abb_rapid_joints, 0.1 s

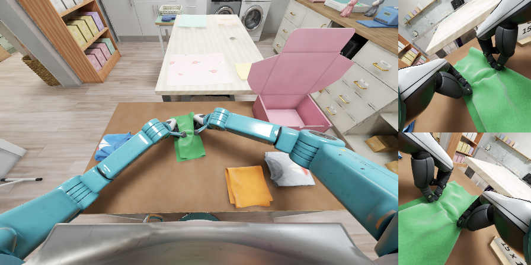R joints 61 18 -80 81 34 -48 54, 538 14 816, -4 20 -98, 93 37 3, 0, tips 16 39 125, 17 51 125, 6 45 63. L joints 32 23 -46 101 9 -71 60, 514 106 817, 5 -20 -98, -99 -12 -3, 0, tips 15 -39 125, 18 -52 126, 6 -45 63. Torso joints 319. Base. Head 0 54. Camera 136 0 1365, 58 0 -81, 0 -100 0
T_ROB_R: MoveAbsJ [60.9,18.0,-79.9,80.8,34.2,-48.0,54.0], vmax, fine, tool0;
T_ROB_R: g_MoveTo 0.0;
T_ROB_R: Set_thumb [15.6,38.9,125.0];
T_ROB_R: Set_index [16.7,50.7,125.4];
T_ROB_R: Set_middle [6.5,44.8,63.1];
T_ROB_L: MoveAbsJ [32.0,23.3,-46.0,101.3,8.7,-70.8,60.1], vmax, fine, tool0;
T_ROB_L: g_MoveTo 0.0;
T_ROB_L: Set_thumb [15.1,-38.9,124.9];
T_ROB_L: Set_index [17.6,-52.2,125.9];
T_ROB_L: Set_middle [6.4,-44.7,62.9];
Set_torso [319.5];
Set_base [0.0,0.0,0.0];
Set_head [-0.1,54.4];

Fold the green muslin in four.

T_ROB_R: MoveAbsJ [61.2,18.3,-79.7,81.7,34.4,-48.9,54.1], vmax, fine, tool0;
T_ROB_R: Set_thumb [16.8,58.2,117.5];
T_ROB_R: Set_index [20.9,31.1,116.3];
T_ROB_R: Set_middle [6.5,44.8,62.9];
T_ROB_L: MoveAbsJ [32.1,23.5,-45.8,102.1,8.9,-71.7,59.9], vmax, fine, tool0;
T_ROB_L: Set_thumb [16.8,-59.0,117.1];
T_ROB_L: Set_index [19.4,-33.0,117.9];
T_ROB_L: Set_middle [6.5,-44.6,62.9];
Set_base [-0.2,-0.2,0.0];
